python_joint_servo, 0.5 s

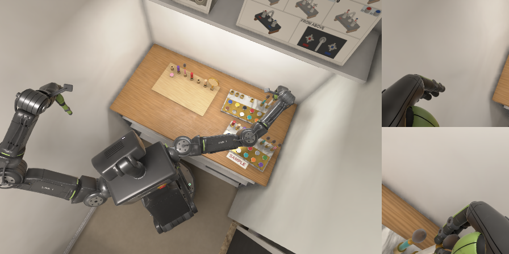R joints 101 113 -84 43 88 -62 -21, 86 -877 162, 1 0 -100, 60 -80 0, 3, tips 15 35 124, 24 52 125, 7 54 125, -10 43 56, -22 42 51. L joints -34 147 91 88 106 -101 56, 400 128 535, 0 0 -100, -100 0 0, 96, tips 15 12 123, 21 -106 124, 4 -106 125, -13 -107 122, -28 -104 102. Torso joints 445. Base. Camera -180 -152 1304, 28 -15 -95, -48 -88 0
right.servo_j([1.763, 1.975, -1.470, 0.750, 1.536, -1.089, -0.364])
right.gripper.move(0.003)
right.move_thumb(0.015, 0.035, 0.124)
right.move_index(0.024, 0.052, 0.125)
right.move_middle(0.007, 0.054, 0.125)
right.move_ring(-0.010, 0.043, 0.056)
right.move_little(-0.022, 0.042, 0.051)
left.servo_j([-0.594, 2.566, 1.587, 1.527, 1.848, -1.769, 0.984])
left.gripper.move(0.096)
left.move_thumb(0.015, 0.012, 0.123)
left.move_index(0.021, -0.106, 0.124)
left.move_middle(0.004, -0.106, 0.125)
left.move_ring(-0.013, -0.107, 0.122)
left.move_little(-0.028, -0.104, 0.102)
torso.move(0.445)
base.move(0.000, 0.000, 0.000)

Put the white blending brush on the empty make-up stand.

right.servo_j([1.778, 1.980, -1.496, 0.755, 1.542, -1.076, -0.363])
right.gripper.move(0.000)
right.move_thumb(0.016, 0.048, 0.120)
right.move_index(0.023, 0.046, 0.123)
right.move_middle(0.006, 0.047, 0.121)
right.move_ring(-0.010, 0.042, 0.056)
right.move_little(-0.021, 0.042, 0.051)
